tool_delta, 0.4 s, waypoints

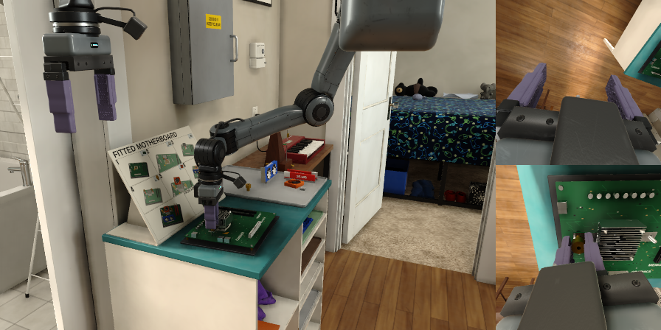R -104 477 1039, 0 100 0, 16 0 99, 21. L -247 102 605, 0 100 0, 24 0 97, 94. Base. Camera 1321, 0 28 96, 100 0 0

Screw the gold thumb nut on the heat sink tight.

R500499501500499606495 L500500500 B500500500
